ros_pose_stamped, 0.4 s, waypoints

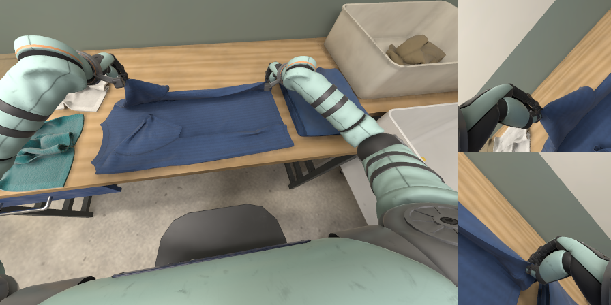R 641 -254 861, 28 0 -96, 96 -1 28, 0, tips 14 38 102, 19 48 105, 6 46 105. L 585 237 959, 26 0 -97, -97 1 -26, 0, tips 13 -42 102, 19 -49 106, 5 -41 102. Base. Head -9 54. Camera 158 -11 1292, 41 -9 -91, -15 -99 3
right_pose: {position: {x: 0.6410, y: -0.2539, z: 0.8611}, orientation: {x: 0.702, y: 0.698, z: 0.102, w: 0.098}}
right_gripper: {position: 0.0000}
right_thumb: {thumb_x: 0.0140, thumb_y: 0.0381, thumb_z: 0.1025}
right_index: {index_x: 0.0188, index_y: 0.0478, index_z: 0.1053}
right_middle: {middle_x: 0.0060, middle_y: 0.0458, middle_z: 0.1046}
left_pose: {position: {x: 0.5853, y: 0.2368, z: 0.9585}, orientation: {x: -0.698, y: 0.704, z: -0.092, w: 0.094}}
left_gripper: {position: 0.0000}
left_thumb: {thumb_x: 0.0128, thumb_y: -0.0420, thumb_z: 0.1019}
left_index: {index_x: 0.0191, index_y: -0.0487, index_z: 0.1056}
left_middle: {middle_x: 0.0045, middle_y: -0.0407, middle_z: 0.1020}
base: {forward: 0.0000, left: 0.0000, turn_left: 0.000}
head: {pan: -0.150, tilt: 0.951}

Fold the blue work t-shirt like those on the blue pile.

right_pose: {position: {x: 0.6231, y: -0.2559, z: 0.8573}, orientation: {x: 0.699, y: 0.695, z: 0.116, w: 0.118}}
right_thumb: {thumb_x: 0.0184, thumb_y: 0.0697, thumb_z: 0.0812}
right_index: {index_x: 0.0162, index_y: 0.0221, index_z: 0.0911}
right_middle: {middle_x: 0.0039, middle_y: 0.0348, middle_z: 0.0986}
left_pose: {position: {x: 0.5336, y: 0.2361, z: 0.9404}, orientation: {x: -0.697, y: 0.703, z: -0.098, w: 0.099}}
left_thumb: {thumb_x: 0.0186, thumb_y: -0.0718, thumb_z: 0.0807}
left_index: {index_x: 0.0159, index_y: -0.0223, index_z: 0.0911}
left_middle: {middle_x: 0.0043, middle_y: -0.0351, middle_z: 0.0988}
base: {forward: -0.0001, left: 0.0000, turn_left: 0.000}
head: {pan: -0.151, tilt: 0.950}
